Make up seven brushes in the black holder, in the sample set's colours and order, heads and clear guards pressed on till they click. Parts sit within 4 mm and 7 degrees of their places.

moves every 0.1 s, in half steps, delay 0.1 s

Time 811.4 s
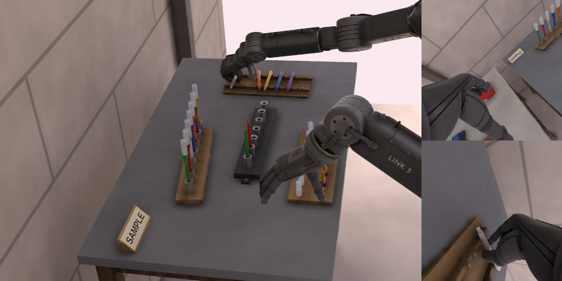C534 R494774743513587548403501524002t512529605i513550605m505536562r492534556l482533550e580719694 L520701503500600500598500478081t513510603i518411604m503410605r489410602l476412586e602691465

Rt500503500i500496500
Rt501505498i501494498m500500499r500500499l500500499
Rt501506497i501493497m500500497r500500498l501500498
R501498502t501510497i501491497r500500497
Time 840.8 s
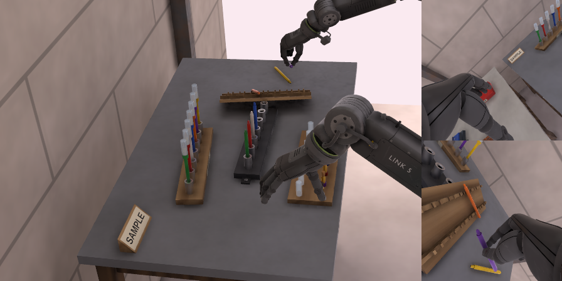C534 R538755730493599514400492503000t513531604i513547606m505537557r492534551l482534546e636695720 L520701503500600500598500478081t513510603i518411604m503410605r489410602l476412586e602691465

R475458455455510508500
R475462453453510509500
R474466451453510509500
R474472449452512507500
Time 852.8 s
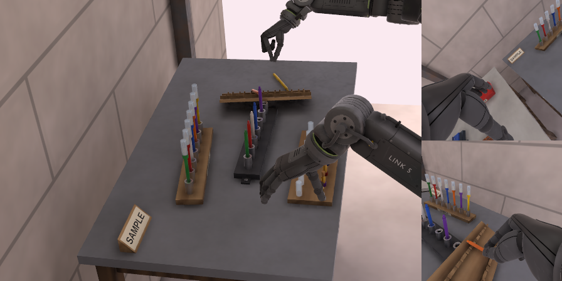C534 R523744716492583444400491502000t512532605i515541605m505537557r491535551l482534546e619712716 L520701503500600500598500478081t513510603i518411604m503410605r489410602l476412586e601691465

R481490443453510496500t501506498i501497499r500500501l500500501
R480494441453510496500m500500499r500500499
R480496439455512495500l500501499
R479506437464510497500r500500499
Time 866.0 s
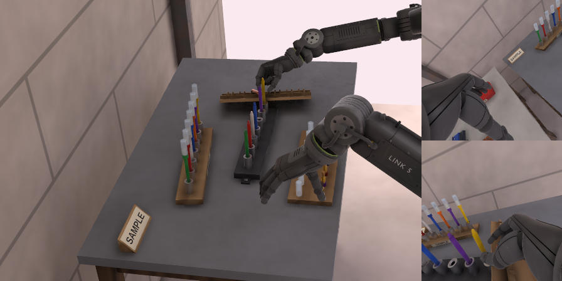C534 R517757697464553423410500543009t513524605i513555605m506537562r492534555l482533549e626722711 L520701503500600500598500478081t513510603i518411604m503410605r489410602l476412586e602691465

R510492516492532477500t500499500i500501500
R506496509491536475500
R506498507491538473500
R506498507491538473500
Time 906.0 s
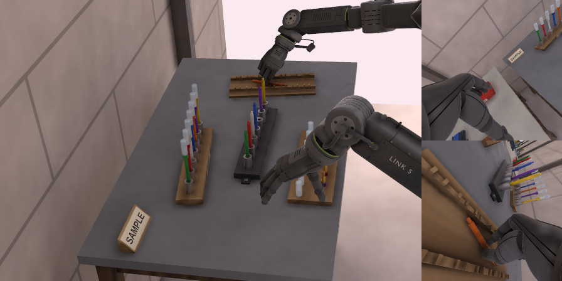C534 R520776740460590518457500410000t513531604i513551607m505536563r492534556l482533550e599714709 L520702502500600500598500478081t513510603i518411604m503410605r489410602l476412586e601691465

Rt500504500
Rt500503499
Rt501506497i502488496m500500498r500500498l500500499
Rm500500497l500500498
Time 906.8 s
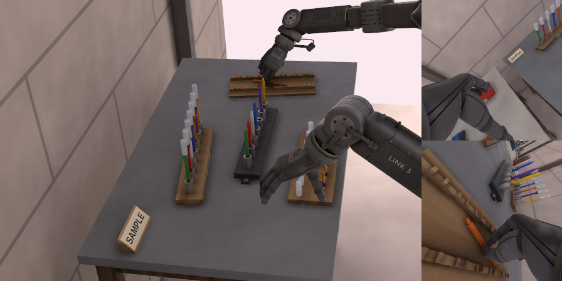C534 R521775740461590518457500410000t513532605i513547606m505536559r492534553l482533547e599714710 L520701503500600500598500478081t513510603i518411604m503410605r489410602l476412586e601691465

R502480499t500506498i501493498l500501499
R499482498i500496499r499501499
R500488500i501496499
Rt501504499
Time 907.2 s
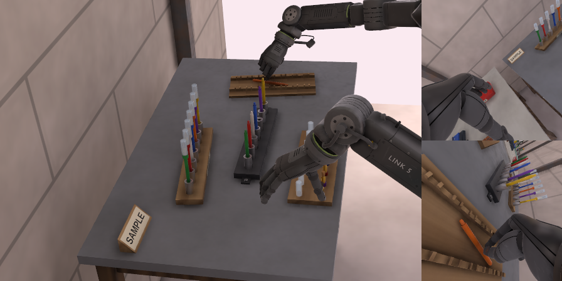C534 R520772740461590519457500410000t512534604i514543605m505536557r492534551l482534546e601713711 L520701503500600500598500478081t513510603i518411604m503410605r489410602l476412586e601691465

Rt501505499i501494498
Rt501506498i501494498r500500499
Rt501507498i501494498m500501499l500500499
Rt501505498i501495498
Rt501504499i500497499l501500500
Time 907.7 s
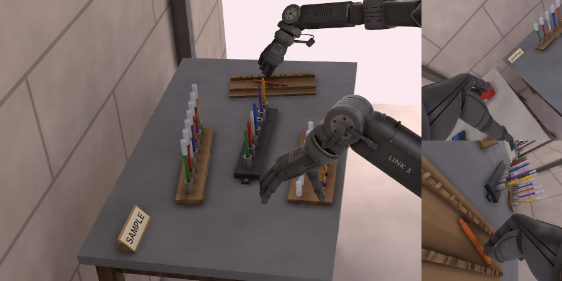C534 R520772740461590519457500410000t512533604i515541605m505537556r491535550l482534545e601712711 L520701503500600500598500478081t513510603i518411604m503410605r489410602l476412586e601691465

Rt500498500i499504501m500499503r500500502l500500501
Rt500493500i498512501m500500505r500500503
Rt500491500i498513500m500500505r500500503l501498503
Rm500500504r500500503l501498503
Rt500497500m500500501
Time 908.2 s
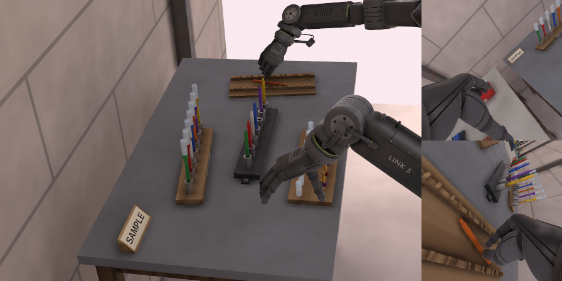C534 R520772740461590519457500410003t512528604i513549606m505537561r491534553l482533547e601712711 L520701503500600500598500478081t513510603i518411604m503410605r489410602l476412586e601691465

Ri500502500m500500501
Rr500500501l500501501
R502502499
R504506499500498500500
R504510499
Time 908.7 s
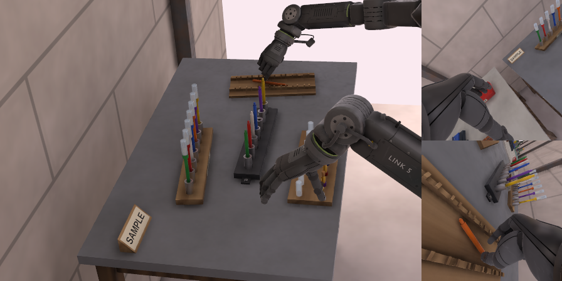C534 R520772740461590519457500410008t512524604i513554605m506537563r492534555l482533550e601712711 L520701503500600500598500478081t513510603i518411604m503410605r489410602l476412586e601691465

R503516497
R501518498r500499500
R502518499
R502514499
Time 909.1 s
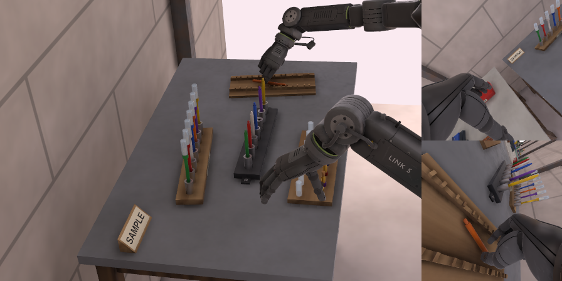C534 R521774740461590518458500409008t512524604i513554605m506537563r492534555l482533550e600713710 L520701503500600500598500478081t513510603i518411604m503410605r489410602l476412586e601691465

R502512499
R502508499
hold
Rt501500500
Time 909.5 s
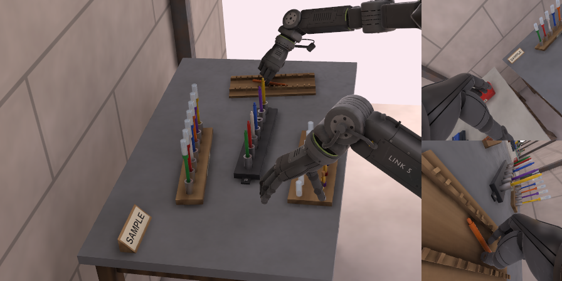C534 R521776740461590518458500409008t512524604i513554605m506537563r492533555l482533550e599714710 L520701503500600500598500478081t513510603i518411604m503410605r489410602l476412586e601691465

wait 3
Rt501503500i500498500
Rt501505500i501496500
hold
Rt501505500i501495500
Rt500505500i500494500
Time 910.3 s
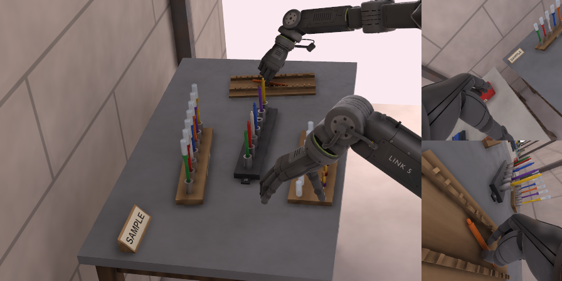C534 R521776740460590518458500409004t513528605i513553606m506537563r492533555l482533550e599714710 L520701502500600500598500478081t513510603i518411604m503410605r489410602l476412586e601691465

Rt500505500
Rt500505500i501493500
Rt500502500i501492499
R501504502t500503499i501493498m500500499
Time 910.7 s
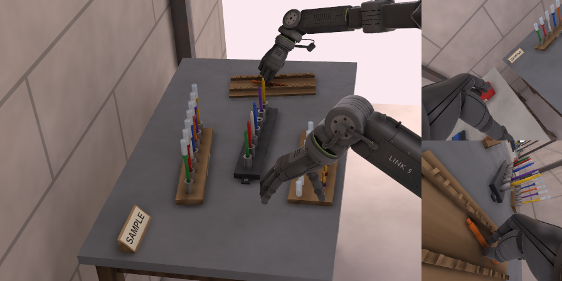C534 R521776740460590518458500409000t513532605i513550607m506537563r492533555l482533550e599714710 L520701502500600500598500478081t513510603i518411604m503410605r489410602l476412586e601691465

Rt501506497i502491496m500500497r500500498l500500498
Rt501507497
Ri501493497m500500497r500500497
R502504501m500500497l501500498
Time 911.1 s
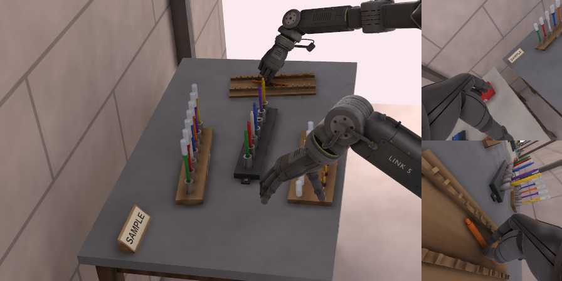C534 R521776740461590518458500409000t513533604i513549606m506537560r492533553l482533548e599714710 L520701502500600500598500478081t513510603i518411604m503410605r489410602l476412586e601691465

Rr500500498
hold
Rm500500498r500501498l500501499
hold
R502502501t500505499i501493498l500501499
R502500501r500501499
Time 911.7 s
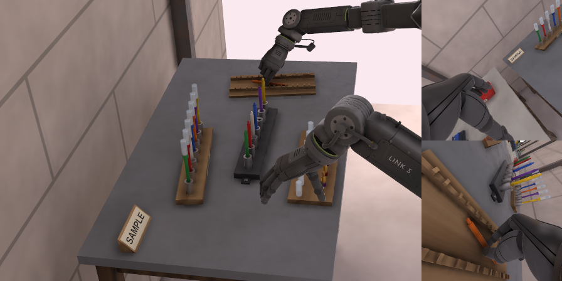C534 R521776740461590518458500409000t513533604i513549606m506537556r492534550l482534546e599714710 L520701502500600500598500478081t513510603i518411604m503410605r489410602l476412586e601691465

R502494499t500504499r500501500
R502490499i501494499m500500501
R502484499i501495499r500500501l500500501
R500480500
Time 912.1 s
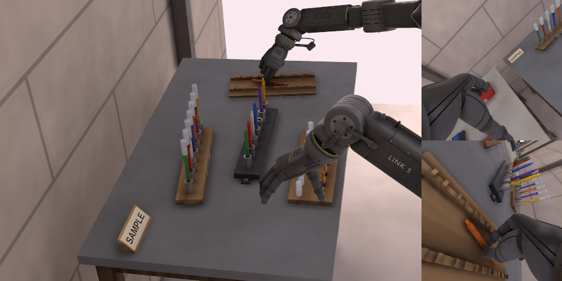C534 R521775740461590518458500409000t513532605i513548606m506537556r492535550l482534545e600714710 L520701503500600500598500478081t513510603i518411604m503410605r489410602l476412586e601691465

R500478500
R500476500
R502480499
Rt501504499m500499501
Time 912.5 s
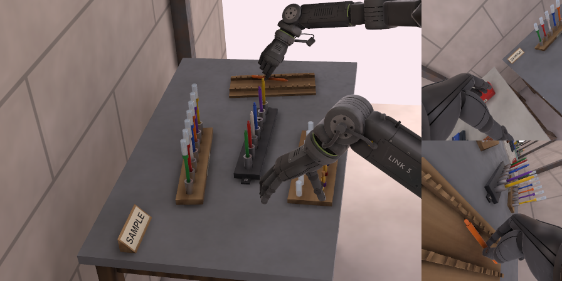C534 R521771740461590518458500409000t513532605i514548606m506537557r492535551l482534546e602712711 L520701503500600500598500478081t513510603i518411604m503410605r489410602l476412586e601691465

hold
R502500499i500496499
Re501492502
hold
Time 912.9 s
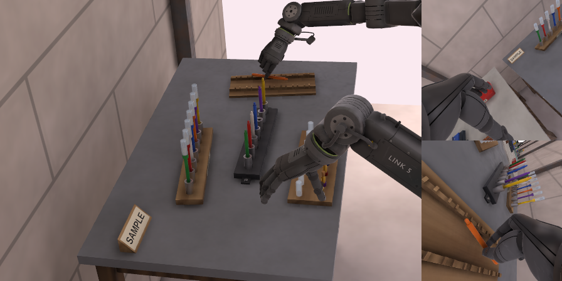C534 R521770740461590518458500409000t513532605i513548606m506536558r492535551l482534546e602712712 L520701503500600500598500478081t513510603i518411604m503410605r489410602l476412586e601691465

hold
hold
hold
R500480500500504500500
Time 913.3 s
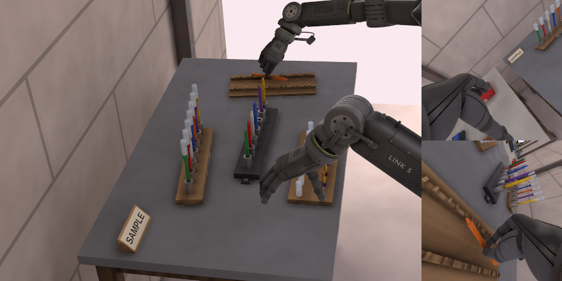C534 R521770740461590518458500409000t513532605i513548606m506536558r492535551l482534546e602711712 L520701503500600500598500478081t513510603i518411604m503410605r489410602l476412586e602691465

R499460498499512498500
R498446494498524494500
R499444490498536492500
R499444488498544492500
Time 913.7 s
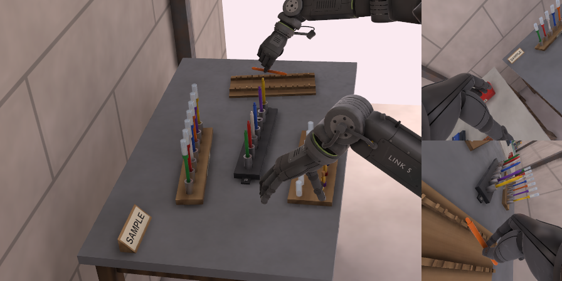C534 R521763740465591522450501413000t513532605i513548606m506536558r492535551l482534546e606708714 L520701503500600500598500478081t513510603i518411604m503410605r489410602l476412586e602691465

R496444485496546493500
R495444481494546491500
R494444477492546492500
R493444473490546494500
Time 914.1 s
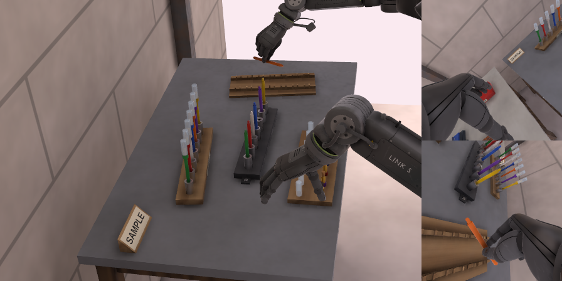C534 R520753737476593528428503430000t513532605i513548606m506536558r492535551l482534546e613702718 L520701503500600500598500478081t513510603i518411604m503410605r489410602l476412586e602691465

R493444467489546497500
R491444457485544498500
R488444449481544499500
R488444439478544502500
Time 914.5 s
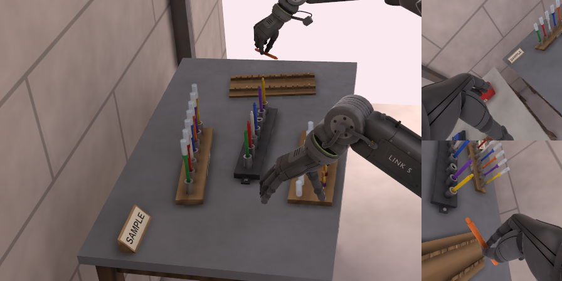C534 R519744731486596526412501452000t513532605i513548606m506536558r492535551l482534546e616697719 L520701503500600500598500478081t513510603i518411604m503410605r489410602l476412586e602691465

R488446433476542504500
R487448423475540509500
R488450416472538512500
R488454410471534514500e507488502
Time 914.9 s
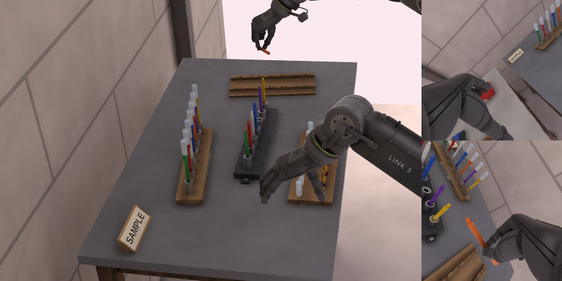C534 R516734719489598516403493475000t513532605i513548606m506536558r492535551l482534546e617695720 L520701503500600500598500478081t513510603i518411604m503410605r489410602l476412586e602691465

R490458408469532517500
R491464405468530519500
R495470404466528521500
R497476405467526525500
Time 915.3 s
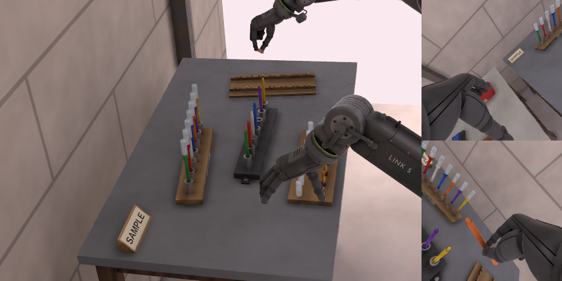C534 R514727702481598502402481497000t513532605i513548606m506536558r492535551l482534546e618694720 L520701503500600500598500478081t513510603i518411604m503410605r489410602l476412586e602691465

R500480409467526525500
R504484414466524528500
R507490419466524528500
R511496427468524527500
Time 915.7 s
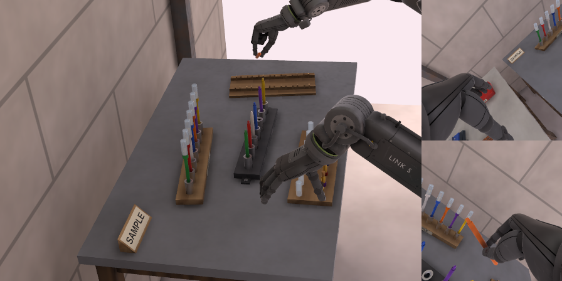C534 R514723686465593488407467517000t513532605i513548606m506536558r492535551l482534546e619695720 L520701503500600500598500478081t513510603i518411604m503410605r489410602l476412586e602691465

R513500432467526525500
R516502438467526525500
R516506444467526525500
R518510452469528525500
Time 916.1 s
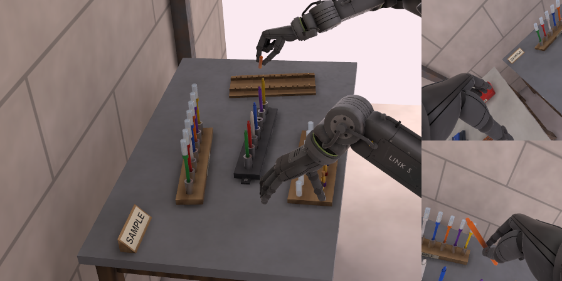C534 R515723674449583478417459537000t513532605i513548606m506536558r492535551l482534546e619700719 L520701503500600500598500478081t513510603i518411604m503410605r489410602l476412586e602691465

R520514457469528525500e493544488
R521516463469530525500e492546486
R521520470469530523500
R520524476470530520500
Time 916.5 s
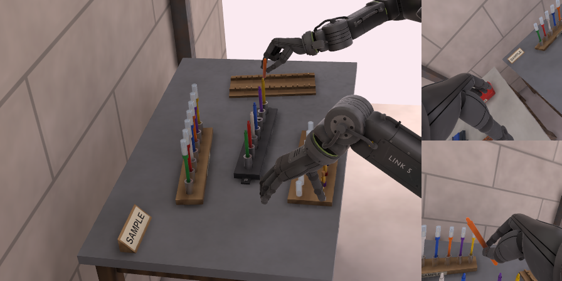C534 R518725667433570474432456558000t513532605i513548606m506536558r492535551l482534546e618708717 L520701503500600500598500478081t513510603i518411604m503410605r489410602l476412586e602691465

R518526483470532518500
R517528487469532517500
R514530492469534515500
R513532494471534514500e497574457
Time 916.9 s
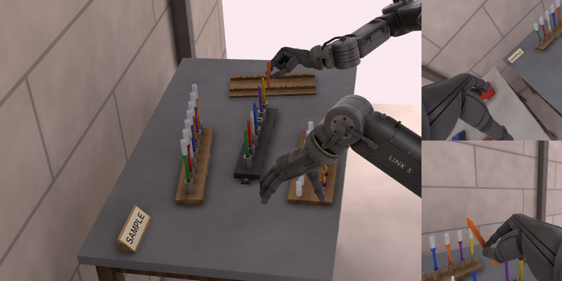C534 R521728664421557476449462577000t513532605i513548606m506536558r492535551l482534546e617718713 L520701503500600500598500478081t513510603i518411604m503410605r489410602l476412586e602691465

R510534499470534512500e506588445
R507534502470534510500e518604427
R503536505469534508500e528616403
R500536508469536506500e529616385
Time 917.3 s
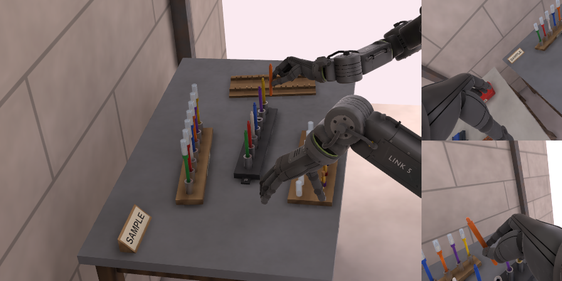C534 R522733664414547483468475592000t513532605i513548606m506536558r492535551l482534546e618732704 L520701503500600500598500478081t513510603i518411604m503410605r489410602l476412586e602691465

R497538513468536504500e525604375
R493538514468538504500e514588374
R488540516469536502500e504572377
R475546521478526502500e500554392
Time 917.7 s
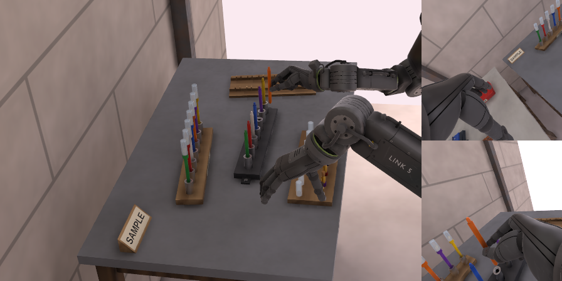C534 R521739666410542493489493599000t513532605i513548606m506536558r492535551l482534546e622750684 L520701502500600500598500478081t513510603i518411604m503410605r489410602l476412586e602691465

R463554524488514501500e499538411
R461548525e496524431
R466538520498502501500e494516446
R478522510e493508467
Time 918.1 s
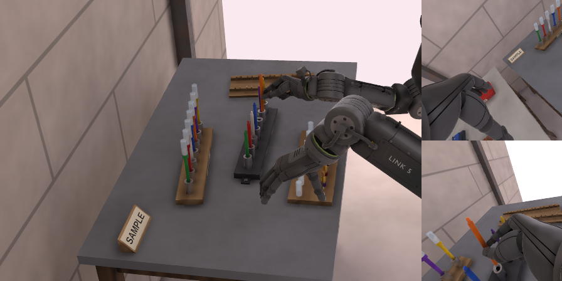C534 R515748670409542498498501600000t513532605i513548606m506536558r492535551l482534546e622758668 L520701502500600500598500478081t513510603i518411604m503410605r489410602l476412586e601691465

Re495504483
hold
hold
hold
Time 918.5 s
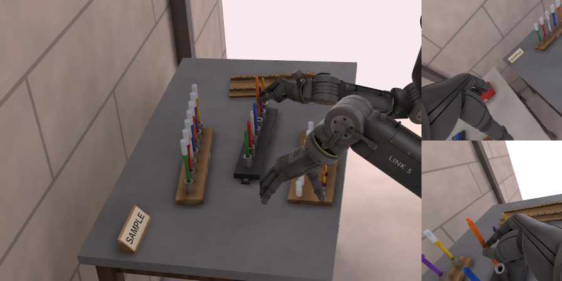C534 R513750671409542498499501600000t513532605i513548606m506536558r492535551l482534546e621759663 L520701502500600500598500478081t513510603i518411604m503410605r489410602l476412586e602691465

R501516502502500499500
R501530502504500499500
R502536501
R502534501
R502534501t500505498r500500501
